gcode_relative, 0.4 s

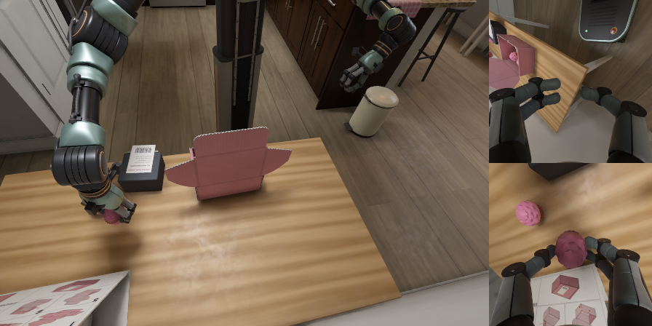R 372 -625 901, -10 -10 -99, 60 78 -14, 40, tips 0 -29 145, 12 28 146, -12 28 146. L 303 221 976, 0 -58 -82, -1 82 -58, 26, tips 0 22 129, 12 -21 130, -12 -21 130. Base. Camera 748 -483 1506, -49 33 -81, 48 87 6

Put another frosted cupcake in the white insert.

T1 G91 G1 X-67.1 Y60.7 Z25.8 A-3.5 B6.8 C2.3 S24.5
T2 G91 G1 X0.0 Y0.0 Z0.0 A0.0 B0.0 C0.0 S26.0
